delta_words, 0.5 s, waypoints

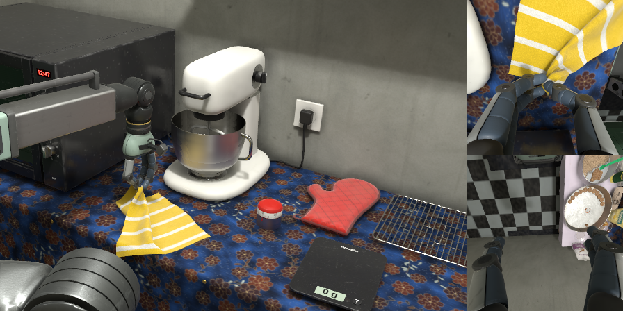R -84 490 277, 0 100 0, 47 0 88, 126, tips 0 -75 146, 12 74 147, -12 74 147. L -201 658 1201, -1 100 0, -55 0 -84, 0, tips 0 6 143, 12 -6 145, -12 -7 145. Camera 1485, 2 43 90, 100 -6 0

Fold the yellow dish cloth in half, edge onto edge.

R right 0 tipaway 0 L right 4 down 11 away 11 tipnear 6 ccw 8 tipleft 2t500495498i500505498m500505498
